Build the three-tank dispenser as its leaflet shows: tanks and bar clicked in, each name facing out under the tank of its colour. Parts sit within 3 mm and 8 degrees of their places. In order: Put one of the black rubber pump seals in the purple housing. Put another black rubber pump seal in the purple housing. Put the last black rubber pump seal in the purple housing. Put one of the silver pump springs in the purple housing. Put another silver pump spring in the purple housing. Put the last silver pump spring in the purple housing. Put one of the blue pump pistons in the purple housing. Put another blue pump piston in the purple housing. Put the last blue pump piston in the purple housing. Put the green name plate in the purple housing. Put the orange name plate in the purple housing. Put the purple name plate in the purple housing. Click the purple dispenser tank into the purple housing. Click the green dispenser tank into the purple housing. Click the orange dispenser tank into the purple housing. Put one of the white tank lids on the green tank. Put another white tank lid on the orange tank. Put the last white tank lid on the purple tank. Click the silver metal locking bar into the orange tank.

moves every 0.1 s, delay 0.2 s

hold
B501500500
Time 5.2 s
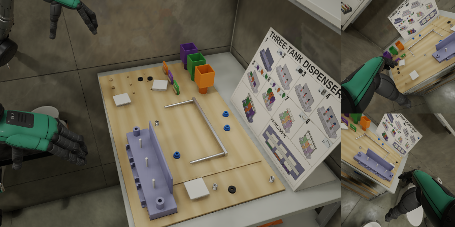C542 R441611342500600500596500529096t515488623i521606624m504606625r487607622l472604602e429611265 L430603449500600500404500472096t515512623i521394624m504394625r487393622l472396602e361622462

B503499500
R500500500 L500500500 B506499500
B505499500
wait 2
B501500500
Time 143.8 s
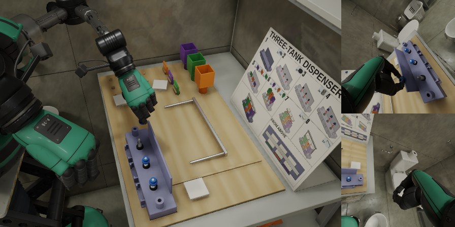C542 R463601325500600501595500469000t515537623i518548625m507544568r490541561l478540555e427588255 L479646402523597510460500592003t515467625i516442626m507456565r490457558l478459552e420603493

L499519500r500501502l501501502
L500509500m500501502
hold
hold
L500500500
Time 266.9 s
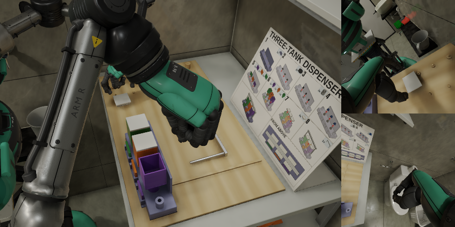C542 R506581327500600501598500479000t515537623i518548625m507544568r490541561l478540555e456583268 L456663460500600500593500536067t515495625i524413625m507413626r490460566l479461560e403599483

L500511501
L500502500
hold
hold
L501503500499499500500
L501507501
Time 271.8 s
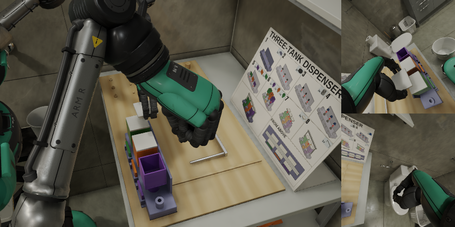C542 R506581327500600501598500479000t515537623i518549625m507544568r490541561l478540555e457583268 L483632398498600500460499592051t515488625i524422625m507422626r490457556l478458550e410576471

Rt501503500 L503501472500467499500e492447450
L503502473500467499500e491449440
L503502474500466499500e493460437
Rt501503499 L503502475500466499500e496472440
L503502475500467499500e500483446
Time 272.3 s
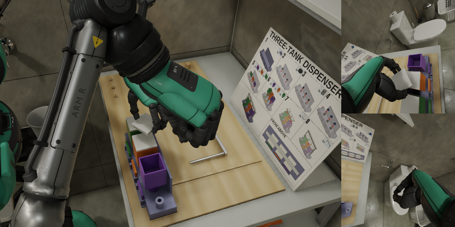C542 R506581327500600501598500479000t515538623i517550625m507544568r490541561l478540555e457583268 L485632385499600499417499555051t515488625i524422625m507422626r490457556l478458550e407553451

L504501474500467499500e505493453
L504501474500467499500e512503461
L504502474500467499500e518511468
L504505476500469500500e522517474
L503514482500477500500e523520482
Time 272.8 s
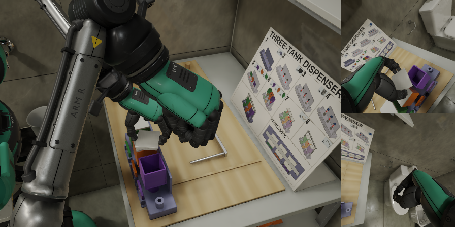C542 R506581327500600501598500479000t515539623i517551625m507544568r490541561l478540555e457583268 L487634373499600500400499501051t515488625i524422625m507422626r490457556l478458550e408546426

L501520490500487500500e519518490
L500515497500495499500e511511497
L500506500e504504500
Le501501500
hold
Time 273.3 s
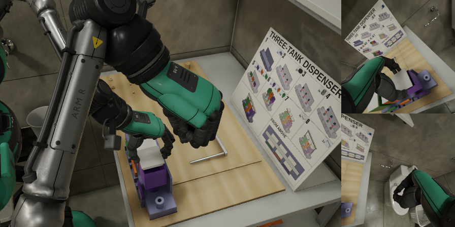C542 R506581327500600501598500479000t515539623i517551625m507544568r490541561l478540555e457583268 L488640365500600500405500468051t515488625i524422625m507422626r490457556l478458550e417554418

Ri501498499
L501501500499500501500
L502502500499499501500e504504504
Rt501503500i500497499 L502503500e506507505
L502503500499499500500e506507506
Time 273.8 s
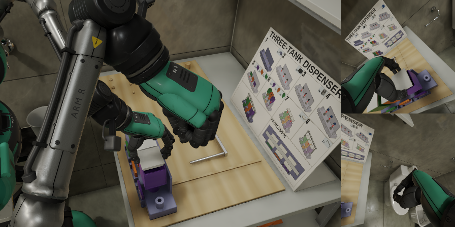C542 R506581327500600501598500479000t515539623i517551625m507544568r490541561l478540555e457583268 L488640365500600500405500468051t515488625i524422625m507422626r490457556l478458550e417554419

L501505500e507508506
L501504501e506507506
L499505500e506507505
L499504500e506507505
L499505500e506507505
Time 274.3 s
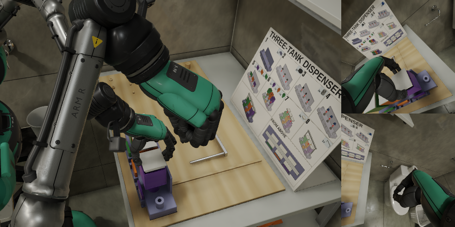C542 R506581327500600501598500479000t515540624i517551625m507544568r490541561l478540555e457583268 L489642365499600498406499467051t515488625i524422625m507422626r490457556l478458550e421558422

L500505500e506508505
L500504500e505507503
hold
L500500500
L500500500
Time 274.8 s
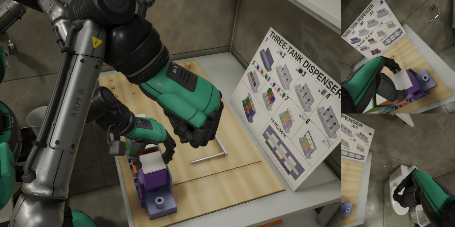C542 R506581327500600501598500479000t515540624i517551625m507544568r490541561l478540555e457583268 L489645365499600499406498467051t515488625i524422625m507422626r490457556l478458550e423562424

hold
Lt501490499i499505500m500505499
Lt500497500i500502500m500502500
Lt500501500i500499500m500499500
Lt500501500m500498500
Lt500501500i500498500m500498500
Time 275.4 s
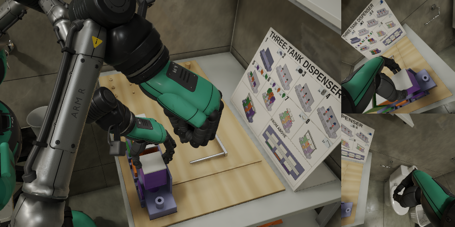C542 R506581327500600501598500479000t515540624i517551625m507544568r490541561l478540555e457583268 L489645365499600499406499467053t515490625i524422625m507421626r490457556l478458550e423562424

Ri500497499 Lt500502500i500497500m500497500
Lt500505500i500493500m500493500r500501501l500501501
Lt500506500i500493500m500492500r500501502l501503503
Lt500503500r500501505l500501504
Lt500500499m499498500r500501504l501501506
L500499500t500498500i500499500r500501506l501501505
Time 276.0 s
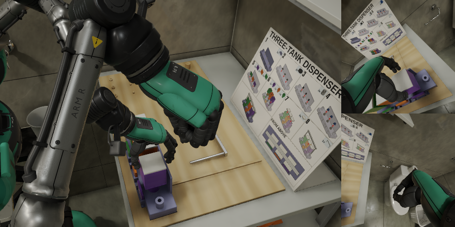C542 R506581327500600501598500479000t515540624i517551625m507544568r490541561l478540555e457583268 L489645365499600499406499467065t515495625i524415625m507414626r490458556l478459552e423562424

L500494500t500499500r500501505l500500503
L500487501r500501505l500500502e501502508
L501476503r500500502l500500502e502504516
L504470508r500500501e504509523
L512476523e506517532
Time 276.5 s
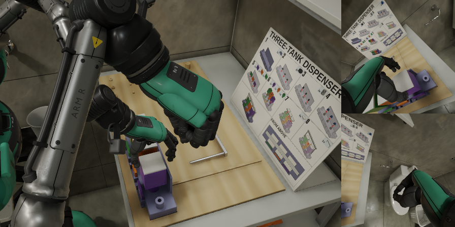C542 R506581327500600501598500479000t515540624i517551625m507544568r490541561l478540555e457583268 L489642365499600499406499467067t515494624i524413625m506412626r490460565l478460558e423562425

L520491537e508527539
L526507546500500499500e505525537
L526517547e502520530
L525521545e499515525
L524521544501501499500
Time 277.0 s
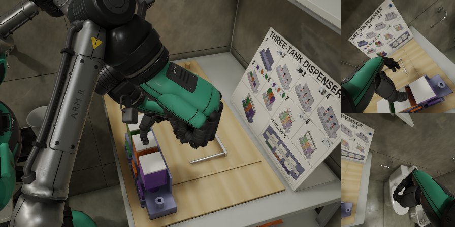C542 R506581327500600501598500479000t515540624i517551625m507544568r490541561l478540555e457584268 L496635378499600499406499467067t515494624i524413625m506412626r490460566l478461559e426571441

L525520544
L525521545
L525522546500500499500
L525521546e498514514
L525520545
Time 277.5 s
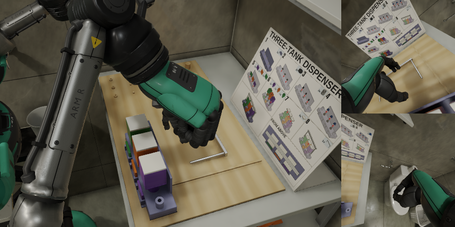C542 R506581327500600501598500479000t515540624i517551625m507544568r490541561l478540555e456583268 L509646400500600499405500468067t515494624i524413625m506412626r490460566l478461559e425579452

L525520544501500499500
L524521544501501499500
L525521544
L524523542500500498500
L521525537
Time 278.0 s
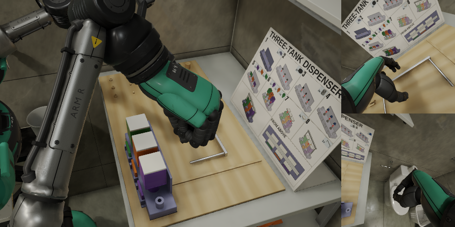C542 R506581327500600501598500479000t515540624i517551625m507544568r490541561l478540555e456583268 L521656422501600500405501469067t515494624i524413625m506412626r490460566l478461559e425588458

L513525525e505517498
L507523512e503512497
L502514502
hold
L500499499
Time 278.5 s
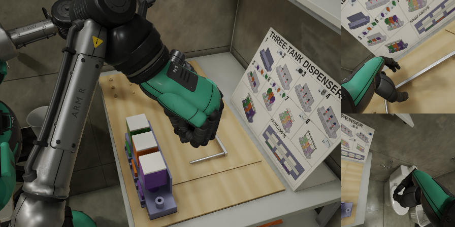C542 R506581327500600501598500479000t515540624i517551625m507544568r490541561l478540555e457583268 L530668438502600500405502469067t515494624i524413625m506412626r490460566l478461559e427598458

hold
hold
L500505499501501499500t500495500i500506500m500506500
L499510499t500489500i500511500m500511500
L499514499t500489500i500512500m500512500
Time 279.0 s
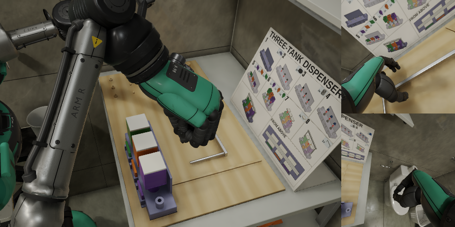C542 R506581327500600501598500479000t515540624i517551625m507544568r490541561l478540555e457583268 L530670438503600500405503469067t515494624i524413625m506412626r490460566l478461559e427598458

L500512500500500499500t500489500i500512500m500512499
L500512500t500491500i500505500m500506499
L500511500t500497500i500504500m500505500
L499507500t500497500
Li500503500m500502500
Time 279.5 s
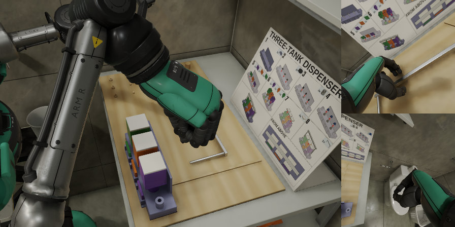C542 R506581327500600501598500479000t515540624i517551625m507544568r490541561l478540555e457583268 L530676438504600501405504470036t515479625i524428625m506428625r490460566l478461559e428601458

Lt501493499i499505499m500504499r500500498l501500498
Lt500499500i499500500m501500500r500500501l501500500
Lt500499500i500499500m500499500r500500501
L501503501t500495500i501503500m500504500l500500501
Lm500505500
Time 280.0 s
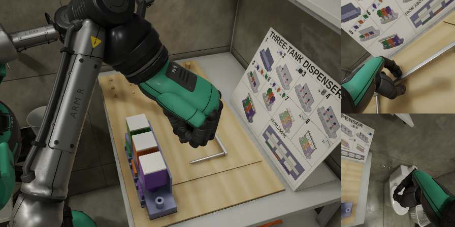C542 R506581327500600501598500479000t515540624i517551625m507544568r490541561l478540555e457583268 L530677438504600501405504470031t515477624i523431625m506431625r490460565l479461559e428602458

Lt500494500i500504500
Lt500493499i500504500m500505500
Lt500493499i500504500m500505500
L501503501t500492499i500504500m500505500
Li500504500m500505500
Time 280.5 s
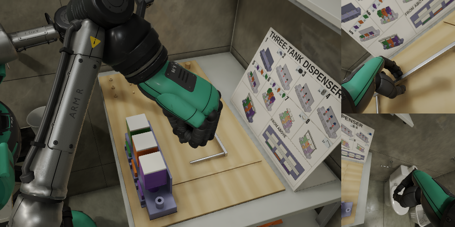C542 R506581327500600501598500479000t515540624i517551625m507544568r490541561l478540555e457583268 L530677438504600500405504470025t515476625i524436625m506437625r490460566l479461560e428602457

Li500504500m500505500
Lt500494500i500504500m500505500
Lt500493499i500504500m500500499
Lt500493499i500505500m500499499
Lt500491499i500505500
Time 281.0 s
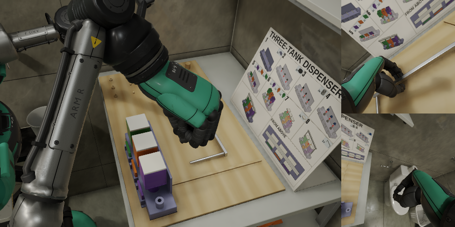C542 R506581327500600501598500479000t515540624i517551625m507544568r490541561l478540555e457583268 L530677438504600501405504470015t515473625i524442625m506443626r490460566l479461560e428602457

Li499500500
Lt500494500
Lt501493499
Lt501492499
Lt501492499
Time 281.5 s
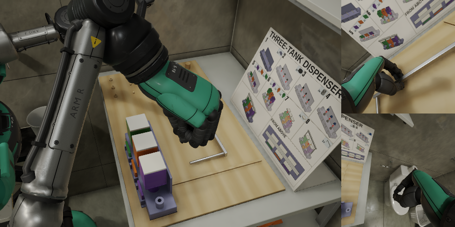C542 R506581327500600501598500479000t515540624i517551625m507544568r490541561l478540555e457583268 L530677438504600501405504470010t514467625i524443626m506442625r490460566l479461560e428602457

Lt501492498i500503499m500502500
Lt502484495i499507498m499505498r500500497l500500498
Lt503477491i498511496m499508496
Lt503477491i498511496m499508496r500500497l501500497
Lt503477491i498512495m500509496r500500497
Lr500500497l501499498
Lr500500497l500500498
Lt502477491r500500497l500500498
hold
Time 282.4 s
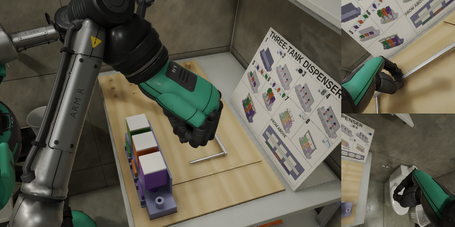C542 R506581327500600501598500479000t515540624i517551625m507544568r490541561l478540555e457583268 L530677438504600501405504470005t515464625i524444625m507444624r490460561l479460555e428602457

Rt500496501i500506502m499499504 Lm499508497r500499497l500499498
Rt500480503i499523503m499500521r500500501
Rt500465503i502538502m498519546r500500502l501500501
Rt500454498i504546497m500551550r500498503l500500502 Lm499508496r499499499l500499498
Rt500465496i506533497m501562534r500498503l500500503
Rt500479496i505518497r500499503l500500502
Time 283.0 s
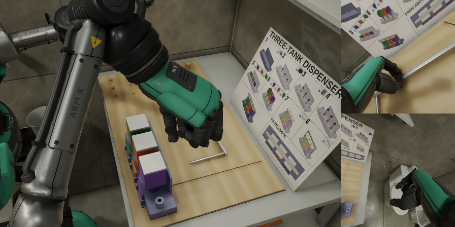C542 R506581327500600501598500479033t515515627i517577629m505550603r490541562l479540556e457583268 L530677438504600501405504470005t515464625i524445625m506444625r491459557l479459553e428602457

Ri504510497l500500502 Lr500499499
hold
Rr500501501
Rt500503501i500498500m500498499l501499501 L500501501
Rt500509502i500492501m500492500 L501497501
Rt500512502i500489500m500488500 L501489501
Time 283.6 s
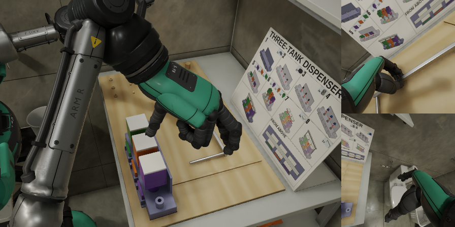C542 R506581327500600501598500479096t515487623i523604625m506606626r490540566l478540559e457583268 L530677438504600501405504470004t515464625i524445625m506444625r490458556l478459551e428602457

Rt500511501m500487500 L502473499499501497500e496484505
Rt500511500m500488500 L502460497498503494500e491478510
Rt500510500i501495499m500488500 L502456494497506490500e486480516
Rt500510500i500489500m500488500 L501461491495509486500e484486520
Rt500510500i500488500m500488500 L500467490494510484500e484491521
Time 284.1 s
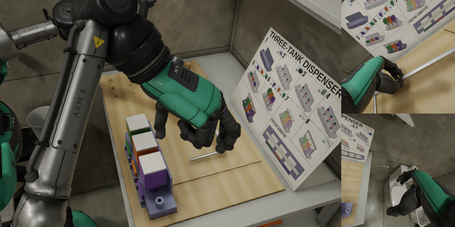C542 R507581327500600501598500479075t515501625i523592625m506590625r490540566l479539560e457583268 L531668438508600500404508471004t514464625i524445625m506444624r490458556l478459551e426597459

Rt500509500i500488500m500488500 L500470490494510484500e482495521
Rt500509500i500488500m500495500 L501472490494510485500e485500518
R500499502t500509500i500495500m500495500 L501472490494510484500e485503517
R502501509500503500500t500503500i500495500 L500473490493510484500
R504503518500505500500t500504500 L499474490493510484500
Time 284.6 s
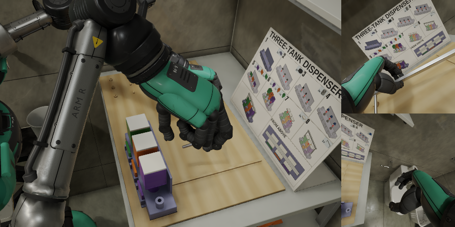C542 R506581327500600501598500479043t515516625i524575625m506573625r490540566l479539560e457583268 L532651432532594488406530485004t514464625i524445625m506444625r490458556l478459551e419593469

R506505526500508500500t500503499i500497500m500498500e509485517 L499476491494510485500
R507505532500509500500t500508498i500496499m500496499r500500497l500500498e509480521 L499477491494510484500
R507505535500511500500t500502500i500499500m500501500r499500500l499500500e511479526 L499477490494510484500
R508506537500511500500i500501500m500501500l500500501e513481530 L498478490493510484500
R508507538500511499500r500500501l500500501e512480534 L498479490494510484500t505477491i497511495
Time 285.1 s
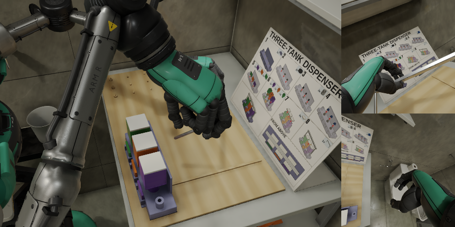C542 R509582336500600501595500470031t515524624i524569625m506569625r490540566l479539559e460578275 L533638426552580472416554496004t513464625i524445625m506443625r490458556l478459551e412600476

R509507539500511499500e508477535 L498481490494510484500
R509506539500512500500e503473537 L498482489494510484500
R509506539500512500500e500472540 L498482489493510484500
R508506538500512499500e498474542 L497484489494510484500
R508506538500512499500e497478544 L497485489494510484500
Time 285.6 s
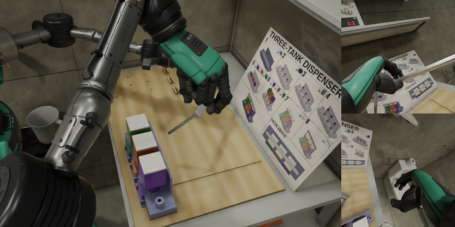C542 R513586356499600500588501452032t515524625i524570625m506570625r490540566l479539560e465567292 L533627420565560455433575503004t513464625i524446625m506443625r490458556l478459551e409617478

R509506538501512499500e497483547 L497486489494510484500
R509506539501511500500e497488550 L497487488493510485500
R509506539500511500500e499496551 L497487488493510485500
R509505539500511499500e500502552 L497486487494510484500t507477491i497510496m500510495
R509508537500511499500 L497487487494510484500
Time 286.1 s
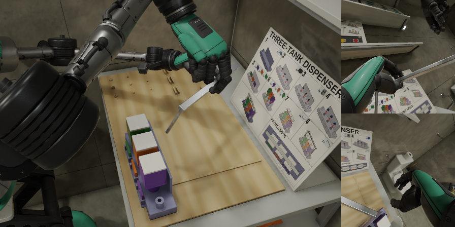C542 R517589375499600501576501435032t515523625i524570625m506570625r490540566l479539560e464556315 L532619414569536438457590505004t513464625i524446625m506443625r490458556l478459551e410633471

R508509535500510499500 L497488487494510484500
R507511530500509499500 L497490487494509485500
R505513524501507499500 L498494488494509486500
R503515516501505499500 L498502490495507489500
R502515508 L499510493497505493500
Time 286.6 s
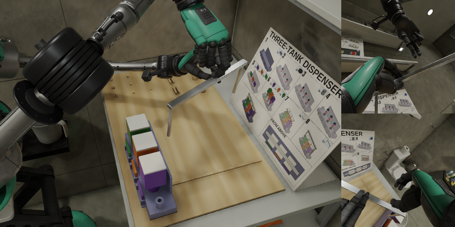C542 R522593393500600500563500422032t515523625i524570625m506570625r490540566l479539560e464561340 L530612408564511424484599500004t514464625i523446625m507443625r490458556l478459551e416639460

R501510503500501500500 L500510496
L500504499500501499500
hold
hold
hold
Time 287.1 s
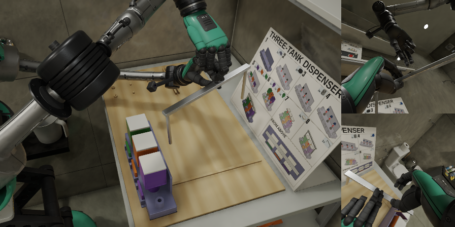C542 R523599398500600501559501419032t515523625i524570625m506570625r490540566l479539560e464565346 L530614405559500419495600496004t514464625i523446625m507443625r490458556l478459551e421640453

R499508500501500498500
R498516501502499497500
R498520501503499496500e504497487
R499519501503499496500
R499516501503500497500
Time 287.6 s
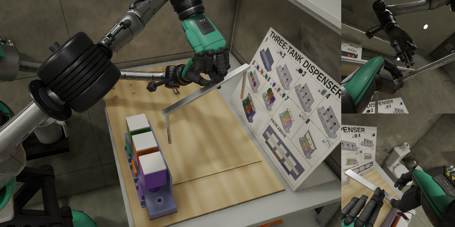C542 R523602398502600502559500419032t515523625i524570625m506570625r490540566l479539560e465565344 L530614405559500419495600496004t514464625i523446625m507443625r490458556l478459551e421640453

R499514501
R500512500
R500512500
R500508500
hold
